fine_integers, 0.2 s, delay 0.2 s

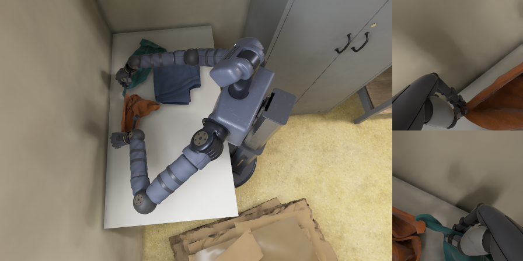R 716 24 856, -3 7 -100, 92 39 0, 0, tips 28 40 125, 23 56 127, 7 49 125, -13 47 121, -27 49 109. L 533 332 879, 20 0 -98, -89 -42 -18, 0, tips 20 -39 124, 22 -52 126, 8 -52 126, -12 -47 122, -28 -49 109. Base. Camera -16 444 2025, 17 -28 -94, -89 -46 -2
71557,2403,85621,-17018,-25674,-702,0,2752,4018,12459,2298,5568,12718,731,4929,12470,-1299,4718,12127,-2727,4867,10948,53256,33208,87903,-25441,16328,-2525,0,1968,-3893,12422,2228,-5246,12633,833,-5206,12611,-1215,-4740,12179,-2797,-4917,10909,0,0,0

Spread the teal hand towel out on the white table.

72669,-27,85414,-17389,-25648,-455,0,2190,8427,9719,1793,2561,11246,544,3924,11946,-1287,4733,12156,-2731,4859,10946,52320,35239,87679,-25472,16072,-2117,0,2216,-8021,9957,1818,-2450,11168,478,-3805,11819,-1215,-4734,12180,-2769,-4995,10907,-12,0,0
